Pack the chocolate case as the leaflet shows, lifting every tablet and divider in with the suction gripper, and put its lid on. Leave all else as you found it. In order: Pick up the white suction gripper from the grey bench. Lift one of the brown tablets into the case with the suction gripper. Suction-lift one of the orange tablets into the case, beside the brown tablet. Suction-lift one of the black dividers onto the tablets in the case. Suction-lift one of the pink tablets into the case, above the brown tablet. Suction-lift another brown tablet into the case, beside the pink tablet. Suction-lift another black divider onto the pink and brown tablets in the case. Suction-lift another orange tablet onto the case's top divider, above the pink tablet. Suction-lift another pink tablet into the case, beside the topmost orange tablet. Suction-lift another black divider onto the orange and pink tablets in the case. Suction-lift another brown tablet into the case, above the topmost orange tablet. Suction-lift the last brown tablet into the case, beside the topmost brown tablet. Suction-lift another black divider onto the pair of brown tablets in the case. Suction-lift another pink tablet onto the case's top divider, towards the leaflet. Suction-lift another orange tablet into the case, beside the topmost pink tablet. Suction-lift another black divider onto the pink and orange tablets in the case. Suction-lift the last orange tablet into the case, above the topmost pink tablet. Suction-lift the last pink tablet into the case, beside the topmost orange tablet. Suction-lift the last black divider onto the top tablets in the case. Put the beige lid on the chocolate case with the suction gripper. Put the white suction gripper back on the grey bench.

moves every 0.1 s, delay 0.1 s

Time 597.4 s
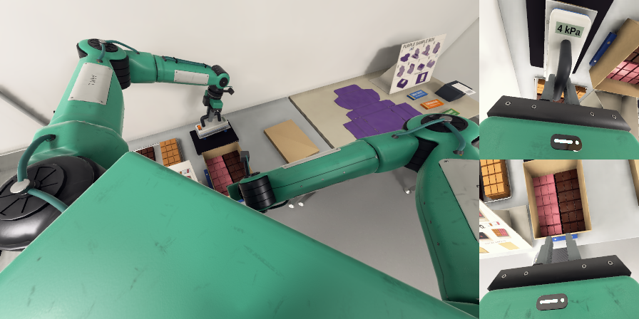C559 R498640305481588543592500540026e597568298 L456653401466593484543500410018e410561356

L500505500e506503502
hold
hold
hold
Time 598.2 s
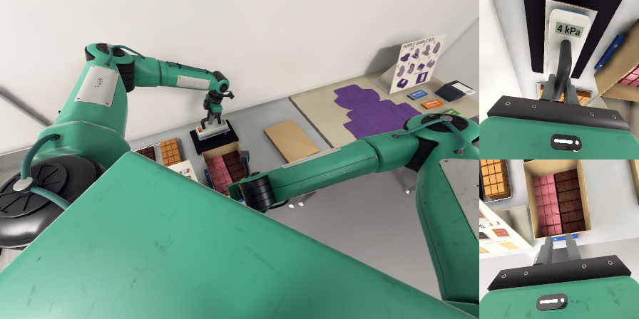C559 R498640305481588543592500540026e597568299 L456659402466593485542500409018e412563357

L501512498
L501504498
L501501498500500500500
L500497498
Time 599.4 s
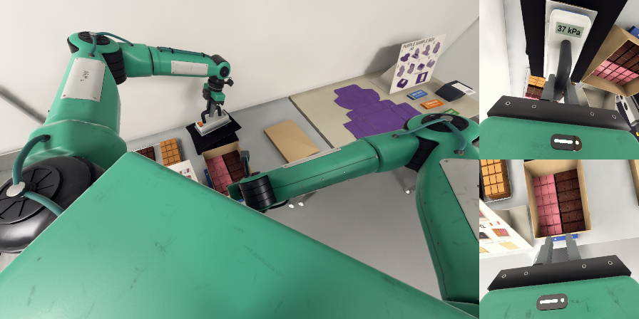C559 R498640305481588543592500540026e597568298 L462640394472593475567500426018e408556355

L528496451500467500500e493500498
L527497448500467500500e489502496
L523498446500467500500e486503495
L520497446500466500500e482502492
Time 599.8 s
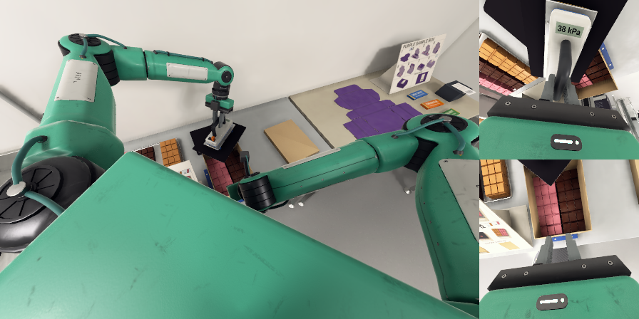C559 R498640305481588543592500540026e597568299 L474640373488593466595501468018e402556353

L516497444500466500500e479501490
L513497444500467500500e477502488
L510497446500469499500e478502487
L508497452500472499500e481502488
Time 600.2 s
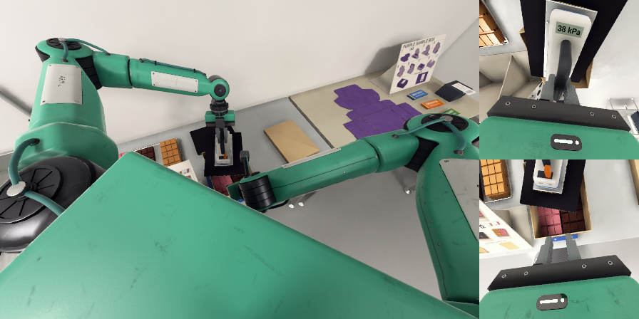C559 R498640305481588543592500540026e597568299 L480640350506593465598501518018e392557347

L506497464499480500500e487501492
L504498477499488500500e495502496
L503498489500494500500
hold
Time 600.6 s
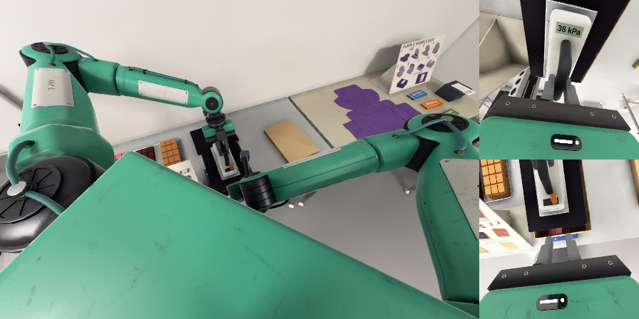C559 R498640305481588543592500540026e597568299 L482639340514593467592501539018e388557345

hold
hold
R502499499 L505499496501500502500
R505499500 L511500494501500504500
R508499501 L515501492501500505500
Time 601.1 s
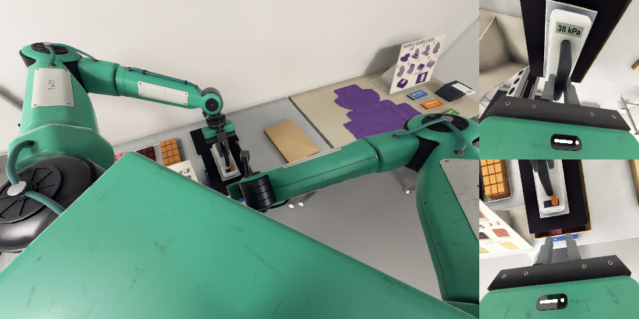C559 R499640306481588543592500540026e598568298 L483640339512594467592502539018e392557347

R508500501 L514502493502500505500
R504500500 L509501494
R500500499 L504500496500500501500
R498505500 L499503498499500498500
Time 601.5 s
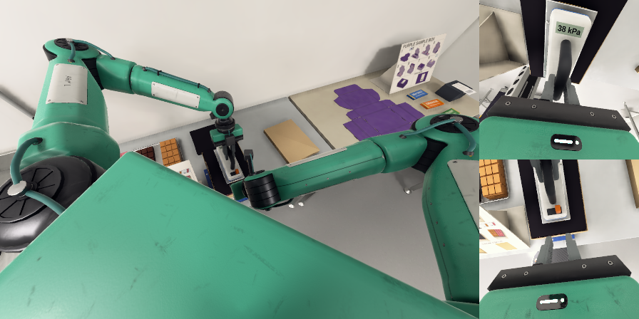C559 R501640307481588543592500540026e599567298 L487641336506595469592507539018e397557351

R498514503 L496508499499500496500
R495529513 L496518500499500495500
R491541523500501500500 L497527500499500495500e498511498
R489543528 L498529500
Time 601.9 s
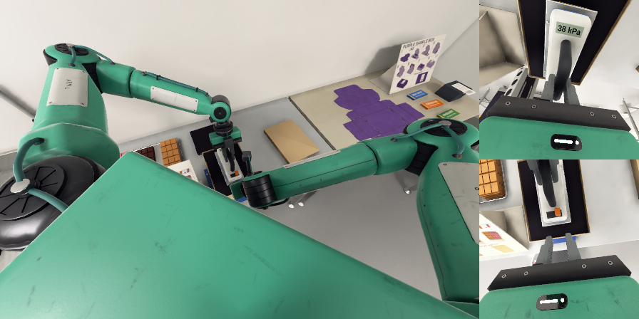C559 R499649311481588543592500540026e596574298 L487648337512594467592502539018e395561349

R489536528 L499524499
R492523519 L499515499
R494511507 L500506498500500500500
R491504498 L500500498
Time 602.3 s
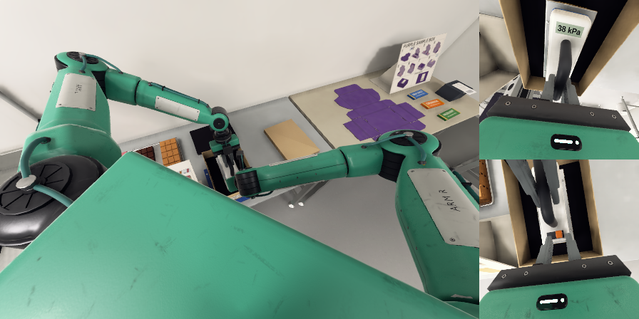C559 R494663321482588543592500539026e591581298 L486658337514593467592501539018e396564349

R487500494
R489499494
R493499496
hold
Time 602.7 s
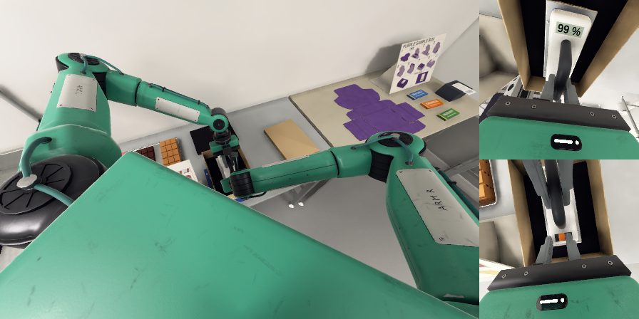C559 R490664320482588543592500539026e587582300 L486658337514593467592500539018e396565350

R499499498
hold
hold
hold
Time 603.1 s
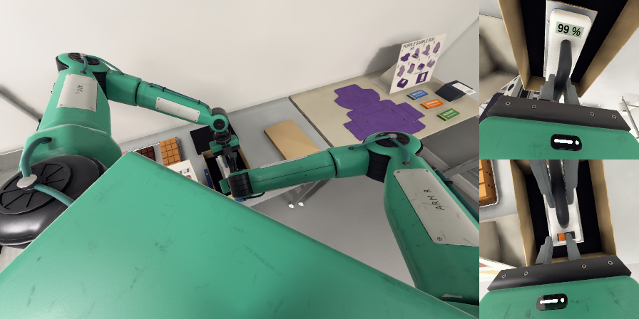C559 R489664320482588543592500539026e586582300 L486658337514593467592500539018e396565350

R501493499 L500493499
R502485499 L500485499
R508473501 L501472498
R513464503 L501463497
